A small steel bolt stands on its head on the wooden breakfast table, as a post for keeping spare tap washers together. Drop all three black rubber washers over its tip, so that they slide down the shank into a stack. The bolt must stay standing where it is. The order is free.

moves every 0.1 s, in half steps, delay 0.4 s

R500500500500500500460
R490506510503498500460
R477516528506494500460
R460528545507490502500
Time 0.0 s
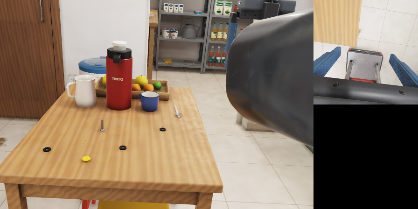C522 R567545436500600501600500499128e576479331

R449540559507490502500
R440548567507492502460
R438554569510492502464
R438558569510490502500
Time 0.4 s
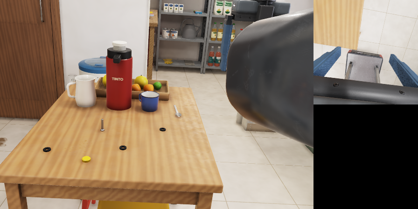C522 R564548440500600503600500502124e576479332

R440560567508490503500
R441564569508490503500
R443564565510490502500
R444568563510490502500
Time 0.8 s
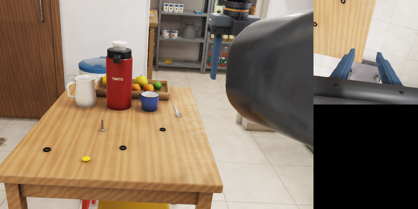C522 R551558454498600508600501509056e572482343

R446568562510490502500
R446570562510492502500
R447574561510492502500
R450576558508490503500
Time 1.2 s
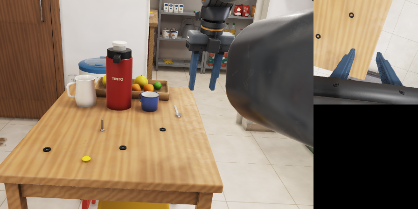C522 R538572468497599514599501516056e567488356

R452578557508490503500
R453578552510490502500
R455580548510490502500
R463572543510490502500
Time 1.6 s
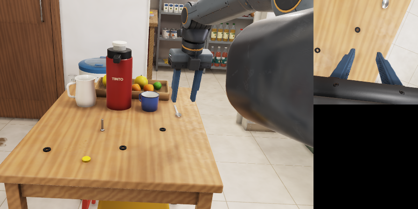C522 R527588481495598519597501523056e561497367

R472564535510490502500
R480544522
R490530512504498502500
R496514507
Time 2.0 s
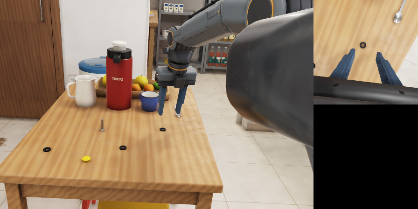C522 R517605492492597524595500530056e555507378

R499504501
hold
hold
hold
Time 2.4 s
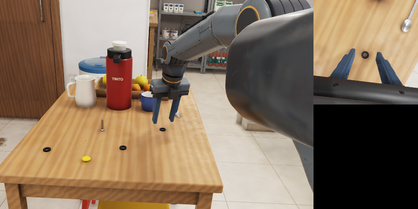C522 R513614497490596528594500534056e552512382

R502496496497500500500
R503494492496500498500
R504496493496500498500
R503500494496500498500
hold
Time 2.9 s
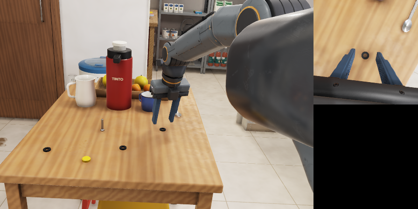C522 R513614497490596528594500534056e552512382

hold
hold
R497520506500500500484
R495538513
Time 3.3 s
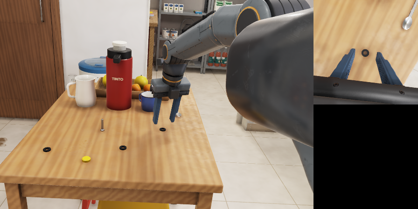C522 R514613495491596525594500534056e552513383

R497542511
R498526504
R500516500
R500508500
hold
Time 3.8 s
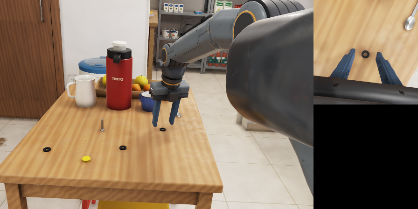C522 R513618497491597524594500534056e551515385

R500504500500500500476
hold
hold
hold
